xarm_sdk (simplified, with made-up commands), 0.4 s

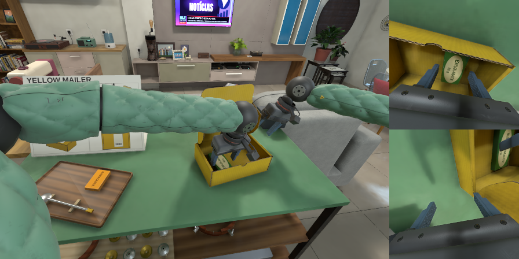R 857 -35 78, 8 40 -91, -31 88 36, 90. L 717 139 50, 23 8 -97, -34 94 0, 70. Camera 249 258 498, 82 -2 -57, -1 -100 3
right.set_servo_cartesian([857.5, -35.1, 78.3, 158.5, 11.1, -164.8])
right.set_gripper_position(697)
left.set_servo_cartesian([716.7, 138.6, 49.7, 180.0, 13.9, -160.0])
left.set_gripper_position(540)

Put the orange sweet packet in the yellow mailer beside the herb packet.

right.set_servo_cartesian([855.5, -36.0, 80.1, 158.5, 11.2, -164.8])
left.set_servo_cartesian([680.6, 187.7, 117.0, 179.9, 14.1, -160.0])
